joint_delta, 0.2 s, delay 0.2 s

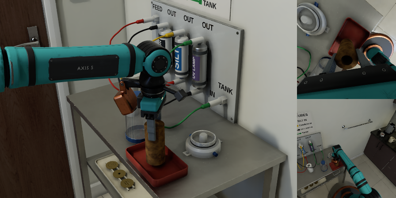R joints -7 -15 113 0 81 -138, 502 53 123, 0 0 -100, -57 -82 0, 57. Camera 182 -844 719, 29 84 -46, 94 -34 -4

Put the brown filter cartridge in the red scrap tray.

R499501513500486501490
